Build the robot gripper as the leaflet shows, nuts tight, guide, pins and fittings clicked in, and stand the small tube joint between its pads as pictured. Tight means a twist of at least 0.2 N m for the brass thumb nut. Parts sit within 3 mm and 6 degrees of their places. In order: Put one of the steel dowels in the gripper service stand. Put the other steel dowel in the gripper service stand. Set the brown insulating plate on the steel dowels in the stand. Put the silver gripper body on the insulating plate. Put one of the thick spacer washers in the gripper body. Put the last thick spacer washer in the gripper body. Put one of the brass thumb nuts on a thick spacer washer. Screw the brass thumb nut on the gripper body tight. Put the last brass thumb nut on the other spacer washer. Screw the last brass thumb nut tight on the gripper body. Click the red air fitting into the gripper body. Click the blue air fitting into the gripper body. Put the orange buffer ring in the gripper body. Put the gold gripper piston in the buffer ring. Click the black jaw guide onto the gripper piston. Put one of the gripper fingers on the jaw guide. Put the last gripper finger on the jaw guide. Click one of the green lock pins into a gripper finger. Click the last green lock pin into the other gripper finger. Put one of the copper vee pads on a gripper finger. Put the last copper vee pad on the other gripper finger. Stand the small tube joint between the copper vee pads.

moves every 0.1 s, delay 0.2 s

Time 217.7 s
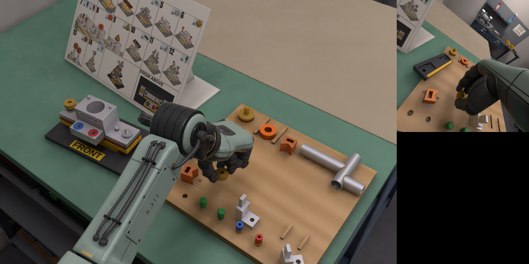C548 R500688398501600500569499572017t519536648i531570650m508575649r487551567e442649299

R455487525500483501500t502518495i499491497
R455487526500483501500
R454487526500483500500
R454487526500483501500
R455488525500484501500
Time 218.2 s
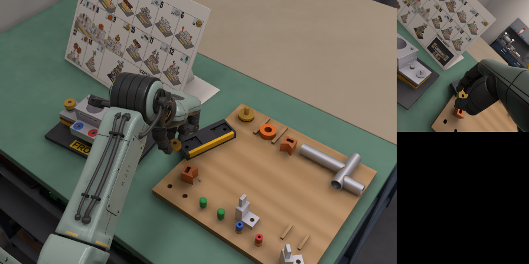C548 R476681412501600500543500590016t519536648i531568649m509575649r487551567e441648303

R457493524500484501500
R462499521500486501500
R475507514501491501500
R488514507501495501500
R496510502
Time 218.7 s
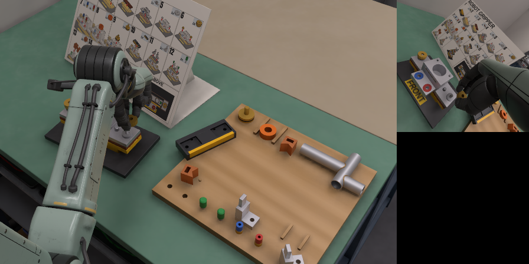C548 R453677425501600500516500599016t519536648i531568649m509575649r487551567e440646313

hold
R500500500t502515496i498494498m499492497
Rt502512497i499495499m499493498
hold
Ri499494498
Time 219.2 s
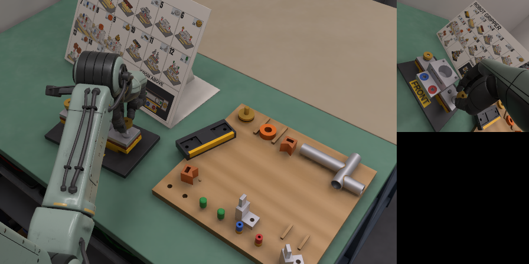C548 R451681426500600500513500599017t519536648i531569650m508575649r487551567e439646313

R500501499
R499503499
R499504499
R499504499
R500504500
